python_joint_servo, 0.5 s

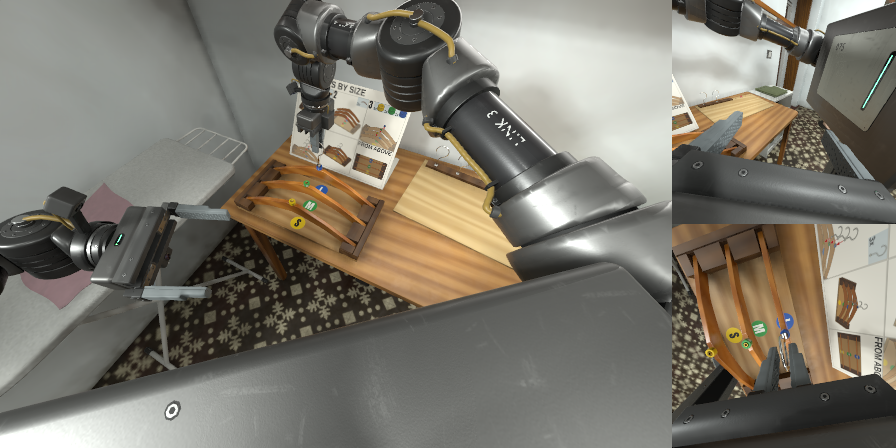R joints 101 -4 -113 41 -80 25 -92, 662 -84 212, 2 3 -100, 74 -67 -1, 14. L joints 35 63 -31 142 -35 31 -107, 299 131 347, -20 -97 -12, -98 21 -6, 110. Torso joints 782. Base. Camera 118 -15 644, 52 -12 -84, -22 -97 0
right.servo_j([1.757, -0.074, -1.969, 0.714, -1.401, 0.444, -1.614])
right.gripper.move(0.014)
left.servo_j([0.611, 1.097, -0.543, 2.483, -0.611, 0.547, -1.872])
left.gripper.move(0.110)
torso.move(0.782)
base.move(0.000, 0.000, 0.000)

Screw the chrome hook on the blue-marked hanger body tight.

right.servo_j([1.764, -0.138, -2.055, 0.622, -1.423, 0.522, -1.654])
right.gripper.move(0.000)
left.servo_j([0.609, 1.100, -0.542, 2.483, -0.608, 0.549, -1.873])
